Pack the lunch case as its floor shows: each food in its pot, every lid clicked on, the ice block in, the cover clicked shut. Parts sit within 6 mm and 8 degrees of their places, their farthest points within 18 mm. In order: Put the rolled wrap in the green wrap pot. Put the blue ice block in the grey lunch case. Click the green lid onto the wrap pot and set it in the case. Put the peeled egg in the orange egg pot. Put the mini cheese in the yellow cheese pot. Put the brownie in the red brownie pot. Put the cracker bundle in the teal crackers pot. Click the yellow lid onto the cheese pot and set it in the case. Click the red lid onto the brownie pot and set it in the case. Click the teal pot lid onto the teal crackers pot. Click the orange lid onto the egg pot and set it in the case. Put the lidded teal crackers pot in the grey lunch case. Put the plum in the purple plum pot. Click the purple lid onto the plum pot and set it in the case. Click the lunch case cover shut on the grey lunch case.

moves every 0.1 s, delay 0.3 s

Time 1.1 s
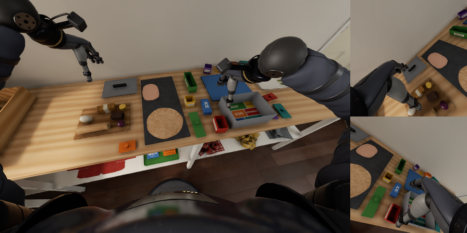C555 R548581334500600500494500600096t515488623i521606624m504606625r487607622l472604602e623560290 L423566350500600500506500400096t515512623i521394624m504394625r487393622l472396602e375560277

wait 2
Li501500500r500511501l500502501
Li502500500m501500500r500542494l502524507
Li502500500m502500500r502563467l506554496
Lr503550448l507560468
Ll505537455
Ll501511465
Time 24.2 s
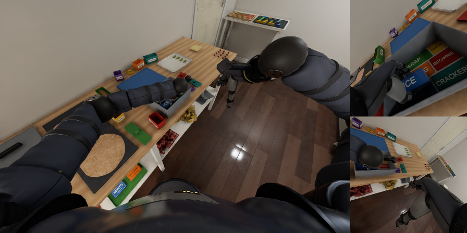C555 R548581334500600500494500600096t515488623i521606624m504606625r487607622l472604602e624560290 L486634366500600499580499440043t514482624i523424625m506424625r490457556l478458551e437579311

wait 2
Lt501489498i500505499m500505499
L499499500t500499500i500500501m500500501
L499499500500500499500t500501500i500498500m500498500
L499499500499500498500t500502500i500497500m500497500
L498498501496500494500t500503500i500496500m500496500
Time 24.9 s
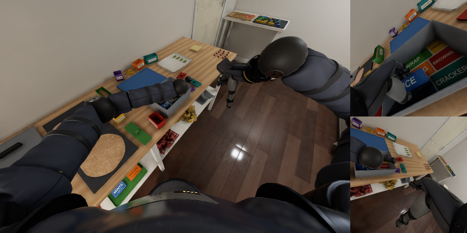C555 R548581334500600500494500600096t515488623i521606624m504606625r487607622l472604602e623560290 L486635366500600499580499440043t514483624i523424625m506424625r490457556l478458551e437580311

L497496502493500490500t500505500i500495500m500495500r500501502l500501501
L496496503490500488500t501504500m500497500r500502504l501502505
L495496503489500487500t501502500r500501503l500501504
L495496504489500485500r500501506l501502504
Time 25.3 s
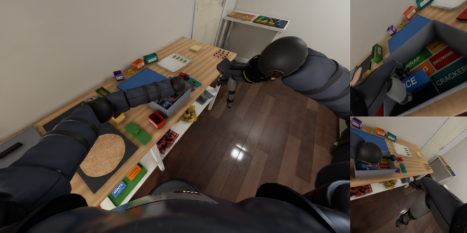C555 R548581334500600500494500600096t515488623i521606624m504606625r487607622l472604602e623560290 L486634366507600495580492440051t514486624i523420626m506420625r490457556l478458551e435580311

L495495504489500485500l501501504
L495496504490500486500r500501505l501501504e491497499
L495497504491500488500r500500502
L496498503495500493500r500500502
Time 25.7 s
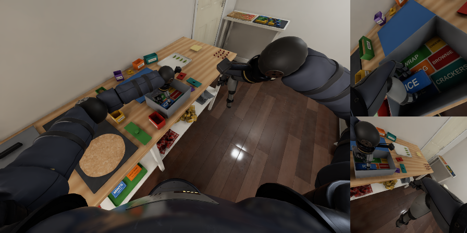C555 R548581334500600500494500600096t515488623i521606624m504606625r487607622l472604602e623560290 L485632367528594479575465444056t515489624i523418626m506418625r490459562l478461556e430580310

hold
L500499500500500500500
hold
L501500499t500495500i500504500m500504500
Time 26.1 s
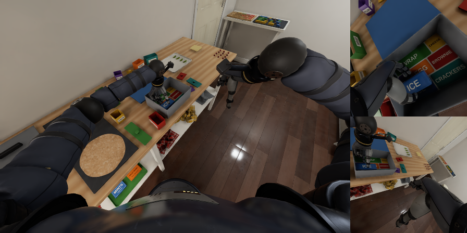C555 R548581334500600500494500600096t515488623i521606624m504606625r487607622l472604602e624560289 L483631368541586470569449448056t515489624i523418626m506418625r490460566l479461559e427579309

L502500498i500505500m500505500
L503500497t500495500i500505500m500505500
L506500495i500501500m500501500
L508500493t501491499i500504499m500504499r500500498l500499499
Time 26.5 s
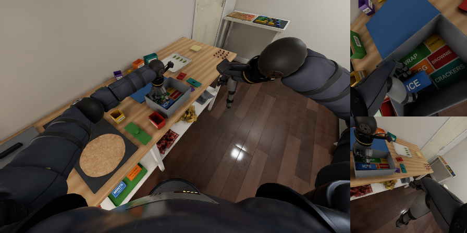C555 R548581334500600500494500600096t515488623i521606624m504606625r487607622l472604602e624560289 L484631368541586470569449448052t515487624i523420626m506420625r490460566l479461559e427579309

L509500492t500499500i500502500m500502500r499500500l500499500
L510500492t500495499i500504499m500504499r500500499l500500499
L509500492t500503500i500499500m500499500r500500501l500500501
L508500493i500499500
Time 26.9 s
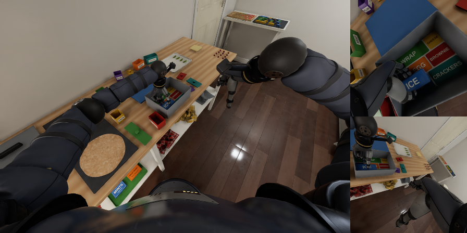C555 R548581334500600500494500600096t515488623i521606624m504606625r487607622l472604602e624560289 L486631366541586470569450448041t515480624i523424625m506424625r490459565l479461559e427580309

L506500495
L504500497
Lm500500501
hold
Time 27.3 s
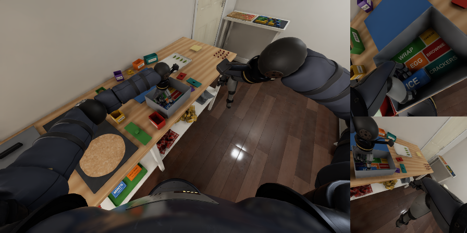C555 R548581334500600500494500600096t515488623i521606624m504606625r487607622l472604602e624560289 L490631363541586470569450448043t515482624i524423625m506423625r490460566l478461559e428581309

hold
L497493502500500501500
L494486504502500503500i500501501m501501500
L495481503506500508500i500501500
L498480501509500512500m500501500
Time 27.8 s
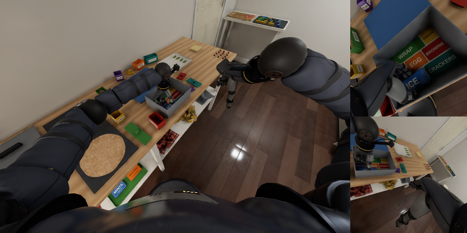C555 R548581334500600500494500600096t515488623i521606624m504606625r487607622l472604602e624560289 L491631362541586470569450448044t515482624i524423625m506423626r490459566l478461559e429581309

L501480500511500514500e505478508
L501482499511500514500e506474509
L501482500511500514500e508473508
L501483500511500514500e511474507
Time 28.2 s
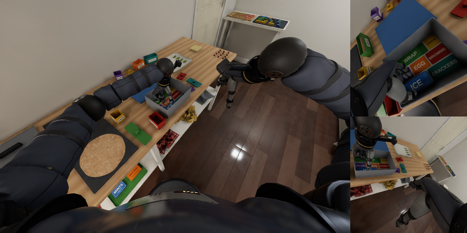C555 R548581334500600500494500600096t515488623i521606624m504606625r487607622l472604602e624560289 L489624364531592477574462445043t515482624i523424625m507424626r490459566l478461559e429577311

L500486499509500512500e511476506
L500490499506500509500e508478504
L500494500503500505500
hold
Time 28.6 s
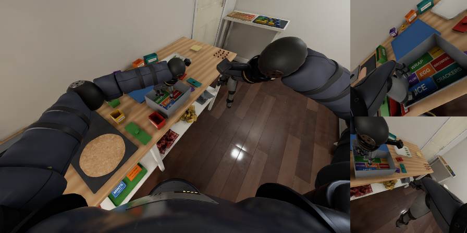C555 R548581334500600500494500600096t515488623i521606624m504606625r487607622l472604602e624560290 L488616364509599494580489441043t515482624i523424625m506424626r490459566l478461559e433565314

hold
hold
L495496494500501500500t500497500i500504500m500505499e493492500
L489492487500502500500t500496500i500505500m500506499e484486499
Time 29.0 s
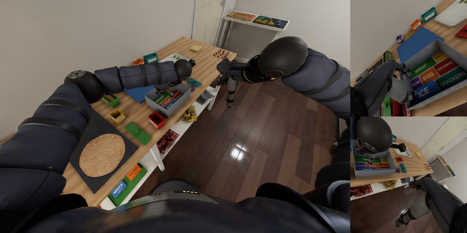C555 R548581334500600500494500600096t515488623i521606624m504606625r487607622l472604602e623560290 L488613364500600500580499440043t515482624i523424625m506424626r490459566l478461559e435559315

L480496478500503500500e472484496
L472504469500504500500t500497500i500503500m500503500e465478494
Re500499500 L468510465500504500500t500497500i500502500e464479491
L469513465499504500500t500499500i500501500e465492489
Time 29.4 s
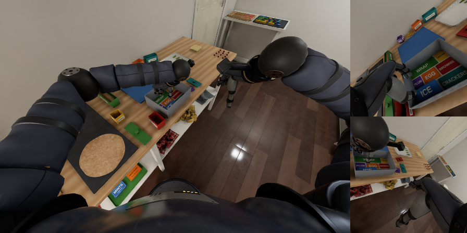C555 R548581334500600500494500600096t515488623i521606624m504606625r487607622l472604602e623560289 L486612362500600500579500439037t515480624i523427625m506428625r490459566l478461559e431556315

L470514466499505500500t500492499i500504499m500504499r500500498l501500499e465501487
L470514466500505500500t500499500i500501500m500501500r500501500l501500500
L469514466500504500500t500493499i500504499m500503499r500500499l500500499
L469515466499504500500t500502501i500498501m500498501r500500501l500500501
